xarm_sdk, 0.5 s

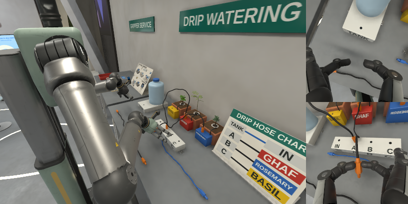R 431 -93 914, 64 33 -70, 27 -94 -20, 11, tips 0 -12 129, 23 91 138, 0 16 130, -23 90 138. L 400 326 940, 43 13 -89, 29 -96 1, 28, tips 0 23 129, 23 -103 129, 0 -22 130, -23 -102 129. Base. Camera 115 -714 1452, 38 80 -46, 90 -44 -3
right.set_servo_cartesian([431.2, -93.2, 914.2, -163.7, -43.5, 4.4])
right.set_gripper_position(71)
right.move_thumb(0.0, -11.9, 128.8)
right.move_index(23.0, 91.1, 137.8)
right.move_middle(0.0, 16.3, 129.8)
right.move_ring(-23.0, 90.4, 138.4)
left.set_servo_cartesian([400.3, 326.0, 939.9, 179.7, -26.8, 17.1])
left.set_gripper_position(186)
left.move_thumb(0.0, 23.5, 128.7)
left.move_index(23.0, -102.7, 129.1)
left.move_middle(0.0, -21.8, 130.3)
left.move_ring(-23.0, -102.4, 129.1)
base.move(0.0, 0.0, 0.0)

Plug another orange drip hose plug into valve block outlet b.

right.set_servo_cartesian([480.2, -97.1, 917.6, -160.3, -62.2, 31.7])
right.set_gripper_position(0)
right.move_thumb(0.0, -3.4, 123.3)
right.move_index(23.0, 87.0, 140.6)
right.move_middle(0.0, 3.4, 122.8)
right.move_ring(-23.0, 86.2, 141.1)
left.set_servo_cartesian([400.3, 325.7, 939.9, 179.6, -26.8, 17.1])
left.set_gripper_position(187)
left.move_thumb(0.0, 23.3, 128.3)
left.move_index(23.0, -102.9, 129.4)
left.move_middle(0.0, -22.4, 129.9)
left.move_ring(-23.0, -102.2, 129.4)
base.move(0.1, 0.1, 0.0)
